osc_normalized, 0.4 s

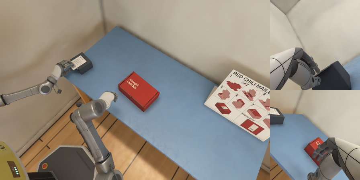R 582 1 978, 5 2 -100, 93 36 5, 43, tips 14 21 134, 25 81 135, 7 81 136, -11 81 131. L 583 442 876, 84 21 -50, -48 -13 -87, 12, tips 16 -36 134, 25 -63 136, 6 -65 135, -11 -63 132. Base. Camera 438 -334 1828, 33 31 -89, 73 -68 3

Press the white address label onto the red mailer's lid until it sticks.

[0.000, 0.000, 0.000, 0.000, 0.000, 0.000, 0.17, 0.000, 0.000, 0.000, 0.000, 0.000, 0.000, 0.000, 0.000, 0.000, 0.000, 0.000, 0.000, 0.000, 0.000, 0.000, 0.000, 0.000, 0.000, 0.96, 0.005, -0.030, 0.000, 0.001, -0.005, -0.003, 0.000, 0.029, 0.001, 0.000, 0.035, -0.006, 0.000, 0.000, 0.000]
